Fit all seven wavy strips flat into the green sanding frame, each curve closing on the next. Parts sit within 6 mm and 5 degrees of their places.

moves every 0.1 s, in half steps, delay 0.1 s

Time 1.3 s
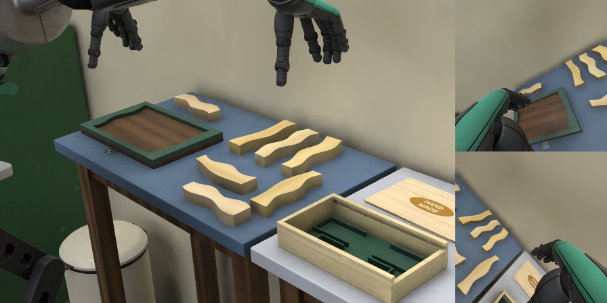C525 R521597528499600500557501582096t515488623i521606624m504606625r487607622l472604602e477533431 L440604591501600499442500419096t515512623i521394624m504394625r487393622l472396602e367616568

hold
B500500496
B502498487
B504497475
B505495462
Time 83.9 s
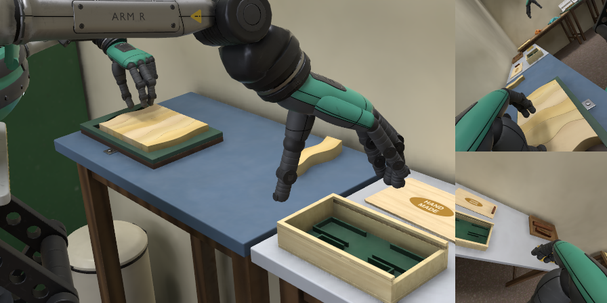C525 R522597432499600500596501529096t515488623i521606624m504606625r487607622l472604602e427533383 L442645635516595474436530571053t515487624i523420626m507419625r490460565l479461559e366607607

L586498448507504504500
L596498442507504504500
L603498437508506502500
L604500436508506502500
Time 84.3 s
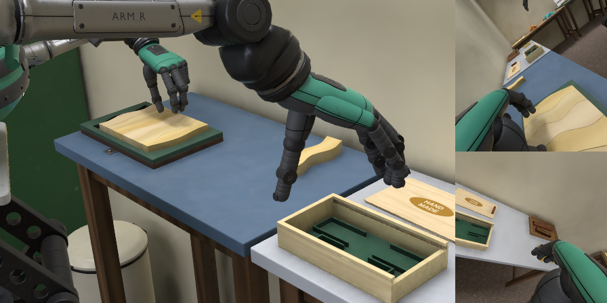C525 R522597432499600500596501529096t515488623i521606624m504606625r487607622l472604602e427532383 L461646624512597478438524574053t515487624i523419626m507419625r490460566l478461559e374609607

L604500436510504503500
L604498436510504503500
L606498437510506503500
L606498437507506504500
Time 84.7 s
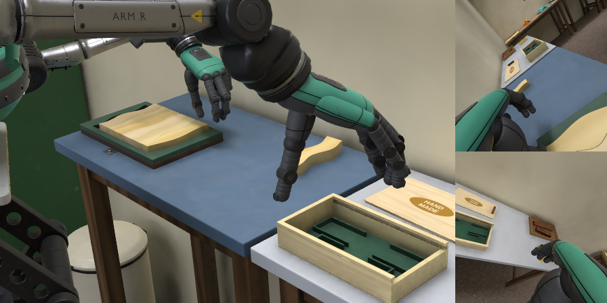C525 R522597432499600500596501529096t515488623i521606624m504606625r487607622l472604602e427532383 L483646610508598485440517578053t515487624i523419626m507419625r490460566l478461559e389610607

L607500435507504504500
L605502434510504503500
L602506436510506503500
L600510440508506502500
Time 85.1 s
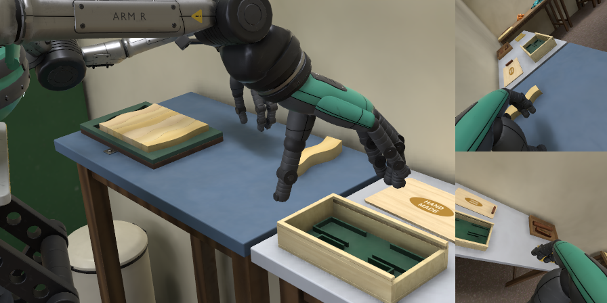C525 R522597432499600500596501529096t515488623i521606624m504606625r487607622l472604602e427532383 L505646597504599491443510582053t515487624i523419626m507419625r490460566l478461559e410608602

L589512446508504502500
L576516452509504501500
L559516462506504501500
L547514472504502500500
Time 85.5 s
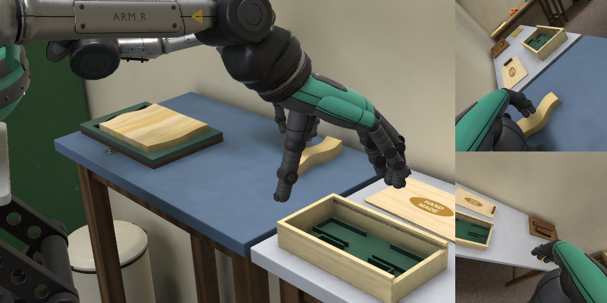C525 R522597432499600500596501529096t515488623i521606624m504606625r487607622l472604602e427532383 L523649586501600496446504584053t515487624i523419626m507419625r490460566l478461559e429601594

L532510481503502499500
L519506488
L508502493
hold
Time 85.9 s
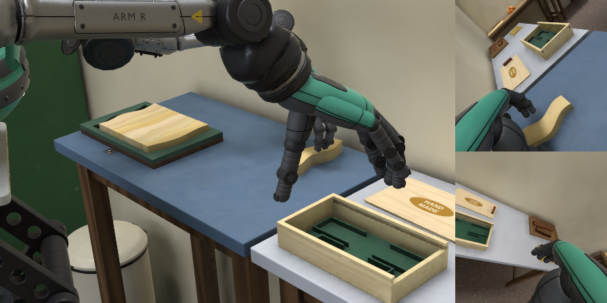C525 R522597432499600500596501529096t515488623i521606624m504606625r487607622l472604602e427532383 L529651582501600497447503585053t515487624i523419626m507419625r490460566l478461559e438595588

hold
L498506499498500499500t500497500i500503500m499503500
L498512499495500497500t500495500i500505500m499505500
L498520499495500497500i500505500m500505500
L498524499495500497500t500495500i500505500m500505500
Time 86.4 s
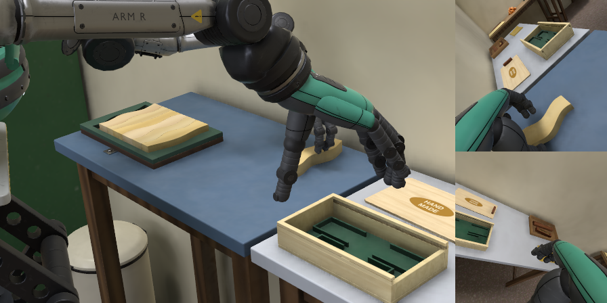C525 R522597432499600500596501529096t515488623i521606624m504606625r487607622l472604602e427532383 L529652582502600496447505585048t515485625i523422626m506422625r490460566l478461559e438595588

L500520500t500496500i500506500m500505500
L500512500t500496500i500506500m500505500
L500504500t500496500i500506500m500505500
Lt500495500i500506500m500505500
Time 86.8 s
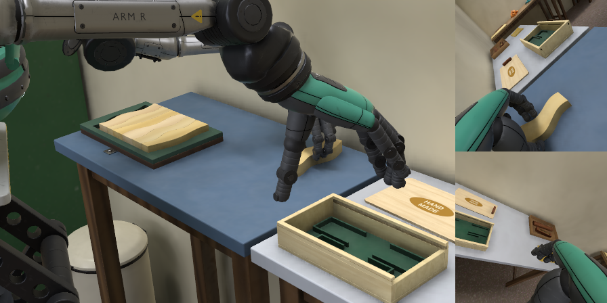C525 R522597432499600500596501529096t515488623i521606624m504606625r487607622l472604602e427533383 L529656582503600493447507585037t515480625i523429626m506428625r490460566l478461559e439595587

Lt500495500i500506500m500505500
Lt500498500i500501500m500505500
L499498502t500494499i500503499m500502499
L499484502t501486497i499506498m500505498r500500497l501499498
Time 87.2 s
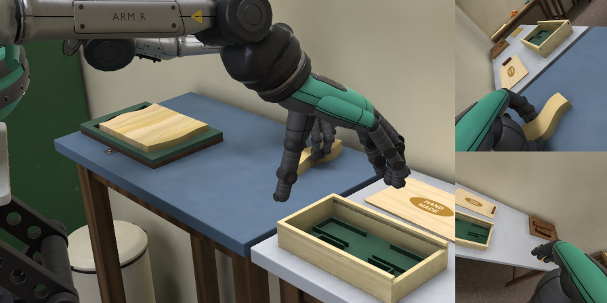C525 R522597432499600500596501529096t515488623i521606624m504606625r487607622l472604602e427533383 L529656582503600494447507585030t515478625i524433626m506432626r490460566l478461559e439595587

L500466500t502479494i499510497m500508496
L497446501t502479494i499510497m500509496l501499497
L494438503t502479494i499512497m499511496r500500497
L485446510l500500498
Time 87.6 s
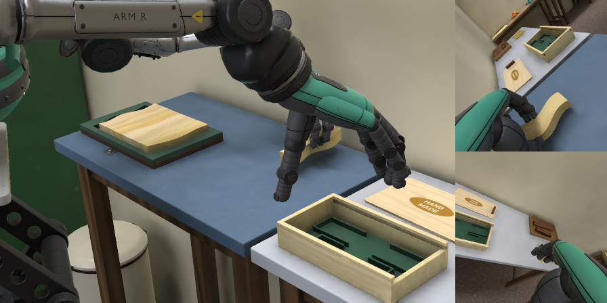C525 R522597432499600500596501529096t515488623i521606624m504606625r487607622l472604602e427533383 L528647582503600494447507585027t515476624i524434625m507433625r490460563l479460556e436597590

L474464517498502499500r500500497l500500498
L458484529r500500497l500500498
L445494535501500498500
L430500545501500498500m500510497r500499497l500499498
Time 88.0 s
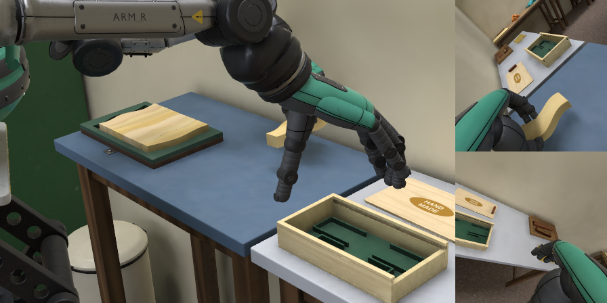C525 R522597432499600500596501529096t515488623i521606624m504606625r487607622l472604602e427533383 L520642588505600494448507585027t515476624i524434626m506433625r491460559l479460554e428601595

L417500551
L406500559500502500500
L397500565r499499498l500499498
L395500569500502500500
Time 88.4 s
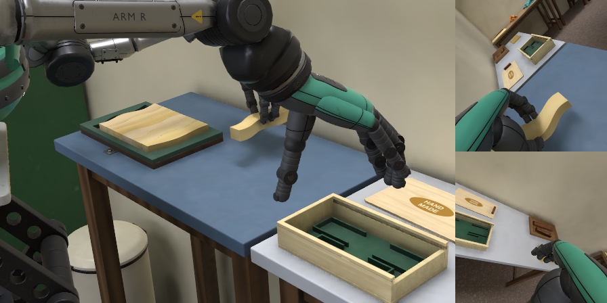C525 R522597432499600500596501529096t515488623i521606624m504606625r487607622l472604602e427533383 L501642600506600495448507585027t515476624i524434626m507433626r490459557l479459552e410607604

L395498569501502498500
L394498568501502498500
L394500568
L394500568500502500500
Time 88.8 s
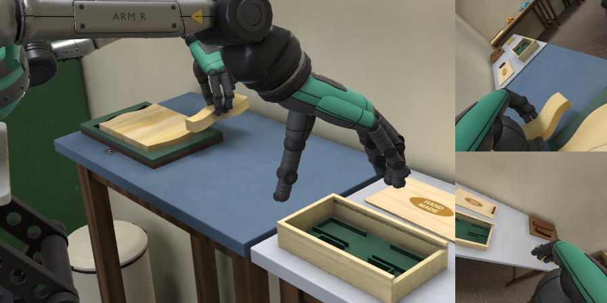C525 R522597432499600500596501529096t515488623i521606624m504606625r487607622l472604602e427533383 L478642615507600496449507586027t515476624i524434626m507433626r490458556l478458551e390607610

L395500569500502500500
L394500570500502500500
L395500569501502498500
L396500567
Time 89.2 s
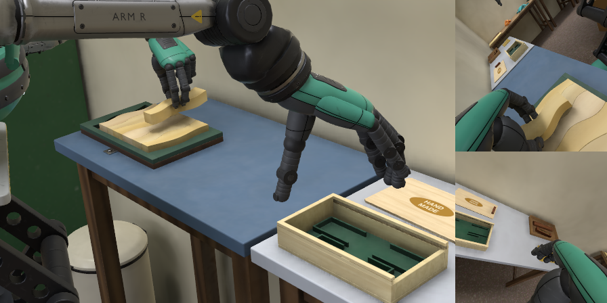C525 R522597432499600500596501529096t515488623i521606624m504606625r487607622l472604602e427533383 L456642629509600496451508587027t515476624i524434626m507433626r490458556l478458551e373604612

L401502563500502500500
L412502555500502500500
L425502549
L442506540502500501500
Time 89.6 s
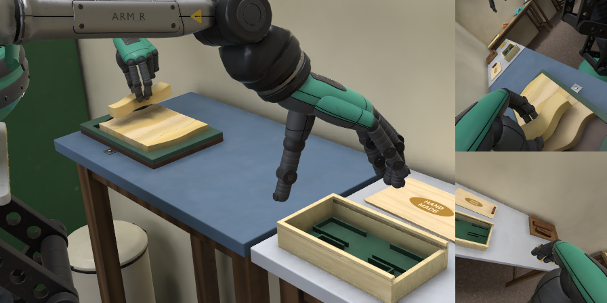C525 R522597432499600500596501529096t515488623i521606624m504606625r487607622l472604602e427533383 L439642640510599496452508587027t515476624i524434626m507433626r490458556l478458551e365601612

L454510531
L467512520
L480510514
L492506507
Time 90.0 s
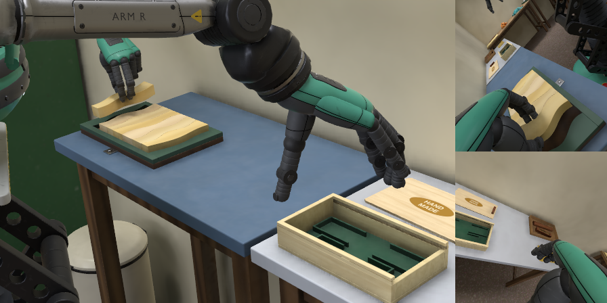C525 R522597432499600500596501529096t515488623i521606624m504606625r487607622l472604602e427533383 L430644646510599497452507587027t515476624i524434626m507433626r490458556l478458551e361600612

hold
L500500500
L500500500500502500500
hold
L500500500500500500500
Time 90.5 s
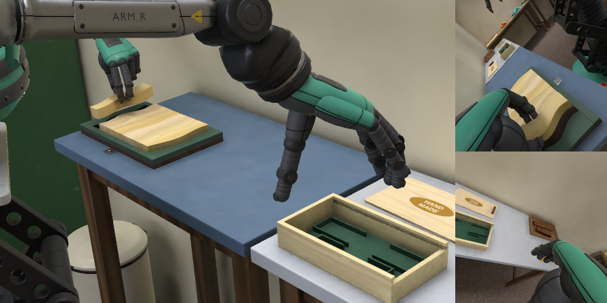C525 R522597432499600500596501529096t515488623i521606624m504606625r487607622l472604602e427532383 L430644646509600497452507587027t515476624i524434626m507433626r490458556l478458551e361600612

hold
L498504499503498499500
L497508498504496498500
L497514498505498496500
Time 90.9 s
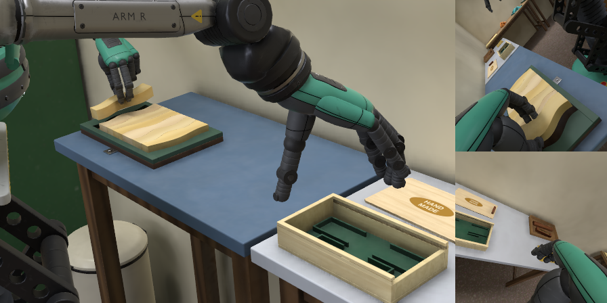C525 R522597432499600500596501529096t515488623i521606624m504606625r487607622l472604602e427532383 L430646646510599498451506587027t515476624i524434626m507433626r490458556l478458551e360601611

L498516496507500492500
L499520497
L498520499
L498516499
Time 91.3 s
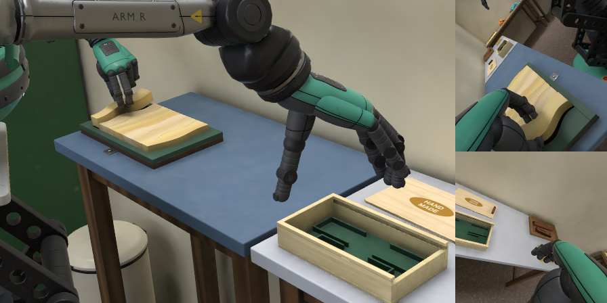C525 R522597432499600500596501529096t515488623i521606624m504606625r487607622l472604602e427533383 L429650646513599501451505587027t515476624i524434626m507433626r490458556l478458551e359602609

L498512499498500499500t503479494m499510496r500499500
L498508503482500494500
L498510508467502490500
L499512509460502486500e546494524
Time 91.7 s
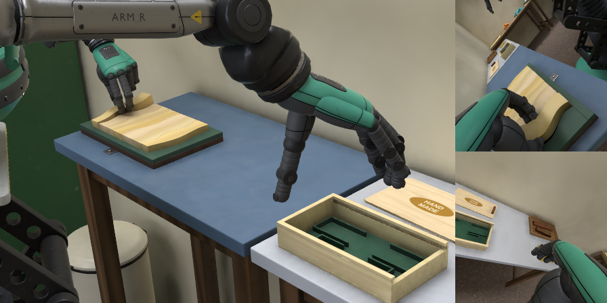C525 R522597432499600500596500529096t515488623i521606624m504606625r487607622l472604602e427532383 L429651646516598493452514586027t515476624i524435625m506433625r490457556l478458551e360603609

L499512509463502488500e543482530
L500508507479502492500e526484522
hold
hold
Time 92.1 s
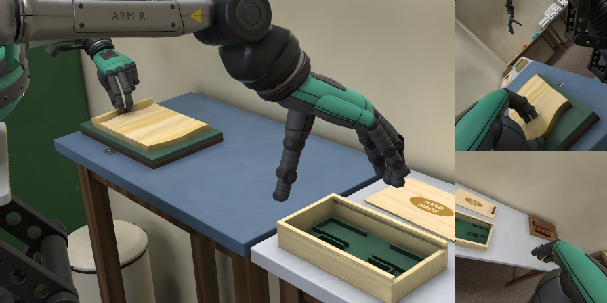C525 R522597432499600500596501529096t515488623i521606624m504606625r487607622l472604602e427533383 L429652647523593472455535582027t516476624i524434626m506433625r490457556l478458551e369600614

hold
Lt502484496i499508497m499507497
L501502498t501495499i499503499m500503499
Lt500501500i500499500m500499500
L501498498t500502500i500499500m500499500
